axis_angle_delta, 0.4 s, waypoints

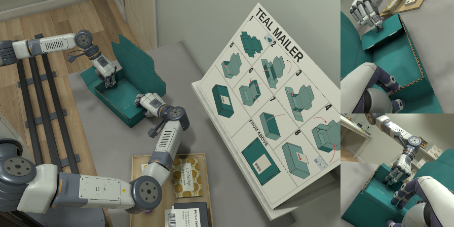R 560 -59 71, -2 51 -86, -4 86 52, 28, tips 15 26 124, 23 68 125, 6 69 125, -10 40 66, -21 39 59. L 539 175 32, -8 -3 -100, -22 97 -1, 0, tips 13 -41 123, 22 -52 125, 5 -54 125, -10 -43 56, -22 -42 51. Base. Camera 170 -659 1096, 37 41 -83, 74 -67 0

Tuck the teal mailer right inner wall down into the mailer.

right position: 0.0 0.7 -2.4; rotation: 0.08 1.00 0.03 0.1; gripper: 2.7; thumb: 0.0 0.0 0.0; index: 0.0 0.0 -0.1; middle: 0.0 -0.1 0.0; ring: 0.0 0.0 0.0; little: 0.0 0.0 0.0
left position: 0.1 0.0 -0.2; rotation: 0.26 0.01 0.97 0.3; thumb: 0.6 -3.4 -1.9; index: -0.3 1.7 -0.8; middle: 0.0 1.7 -1.0; ring: 0.0 0.0 0.0; little: 0.0 0.0 0.0
base: 0.0 -0.1 0.0
